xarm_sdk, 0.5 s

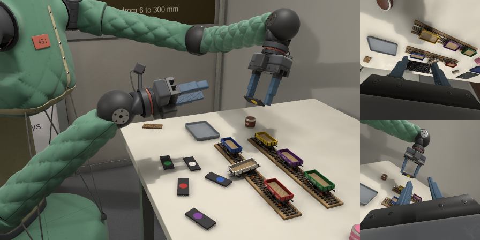R 726 -241 195, 81 58 9, 32 -56 76, 40. L 865 -110 143, -20 -39 -90, 71 -69 14, 61. Camera 871 -1019 471, -22 88 -41, 97 25 1
right.set_servo_cartesian([725.7, -240.5, 195.1, 83.1, -39.8, 130.2])
right.set_gripper_position(312)
left.set_servo_cartesian([864.8, -110.3, 142.8, 171.3, 24.3, 42.1])
left.set_gripper_position(472)

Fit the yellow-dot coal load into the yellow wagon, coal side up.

right.set_servo_cartesian([721.8, -244.1, 197.2, 63.6, -67.9, 153.0])
left.set_servo_cartesian([898.1, -105.9, 111.9, 175.2, -5.6, 38.3])
left.set_gripper_position(442)
